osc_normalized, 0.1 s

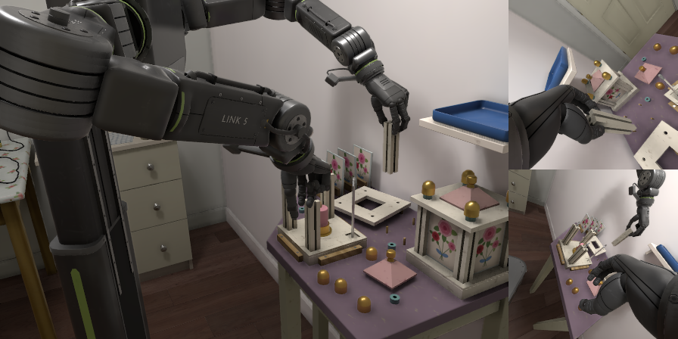R 367 -218 220, 0 0 -100, 43 90 0, 33, tips 13 16 105, 20 62 105, 5 62 105, -8 34 56, -17 33 50. L 580 88 253, 23 13 -96, -54 84 -1, 18, tips 13 -24 104, 20 -54 105, 5 -55 105, -8 -34 48, -18 -34 43. Base. Camera 352 -877 555, -8 92 -37, 100 6 -6

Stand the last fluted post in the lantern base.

[0.000, 0.000, 0.000, 0.000, 0.000, 0.000, 0.19, 0.000, 0.000, 0.000, 0.000, 0.000, 0.000, 0.000, 0.000, 0.000, 0.000, 0.000, 0.000, 0.000, 0.000, 0.000, -0.090, -0.086, 0.053, 0.002, -0.006, -0.027, 0.92, 0.000, 0.000, 0.000, 0.000, 0.000, 0.000, 0.000, 0.000, 0.000, 0.000, 0.000, 0.000, 0.000, 0.000, 0.000, 0.000, 0.000, 0.000]
